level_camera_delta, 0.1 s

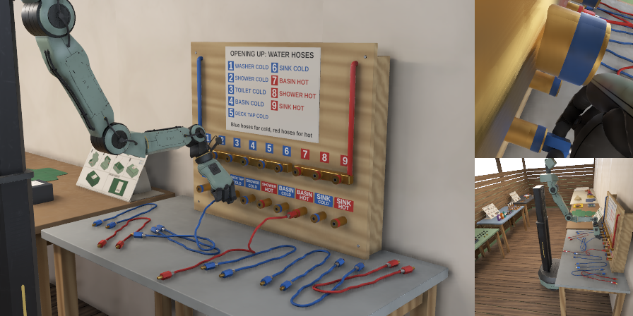R -51 586 2096, 6 93 37, 61 26 -74, 3, tips 20 40 128, 24 70 129, 8 54 76, -14 52 67. Base. Camera 683, 0 20 98, 100 1 0

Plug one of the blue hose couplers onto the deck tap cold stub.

R504497510500499499497t505519489i504481489m500500500r500500500 B500500500
